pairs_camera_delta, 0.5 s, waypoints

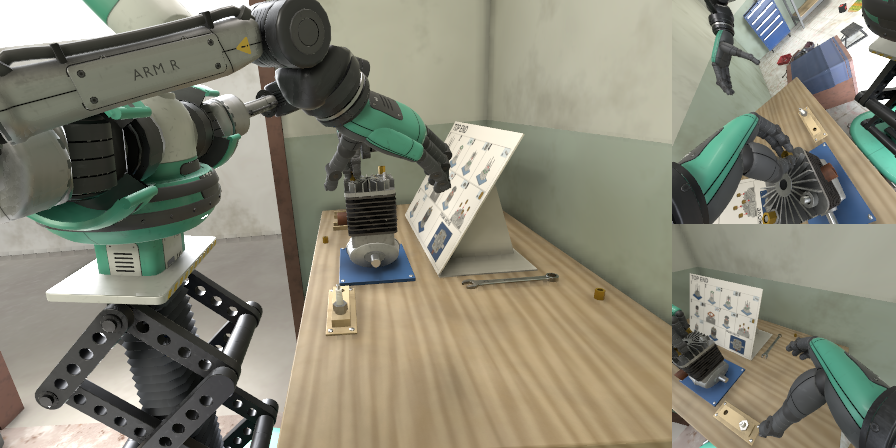R 58 -58 480, 0 61 79, 99 -13 10, 96, tips 15 -17 120, 21 111 121, 4 111 122, -13 112 119, -28 109 99. L 31 -102 751, 10 95 31, 2 -32 95, 4, tips 18 -38 123, 23 -56 124, 5 -57 124, -10 -41 57, -22 -41 52. Base. Camera 347, -9 -95 -30

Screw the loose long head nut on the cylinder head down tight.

R: position x=+1 y=+1 z=-1 rotation rx=+0.1 ry=-0.1 rz=+0.1 thumb thumb_x=+0 thumb_y=+0 thumb_z=+0 index index_x=+0 index_y=+1 index_z=-1 middle middle_x=+0 middle_y=-1 middle_z=+1 little little_x=+0 little_y=+0 little_z=+1 | L: position x=+2 y=+1 z=-3 rotation rx=+5.2 ry=+62.0 rz=+20.4 grip=-4 thumb thumb_x=-5 thumb_y=-15 thumb_z=-6 index index_x=-1 index_y=+5 index_z=-1 middle middle_x=+1 middle_y=+6 middle_z=-3 ring ring_x=-1 ring_y=-2 ring_z=-2 little little_x=+0 little_y=-1 little_z=-1 | base forward=+0 left=+0 turn_left=+0.0
